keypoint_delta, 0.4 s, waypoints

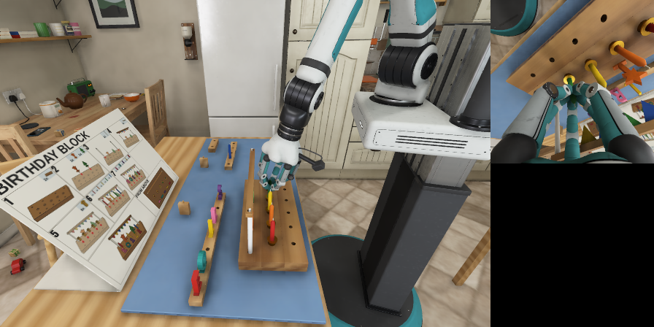R 63 375 522, -25 97 1, -97 -25 5, 7, tips 0 -11 147, 11 -3 147, 7 10 146, -6 9 147, -10 -3 147. Base. Camera 473, -1 51 86, 100 2 0

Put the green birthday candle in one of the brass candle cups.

R500502500495499500504501500m500500500r499500500l500500500 B500500500
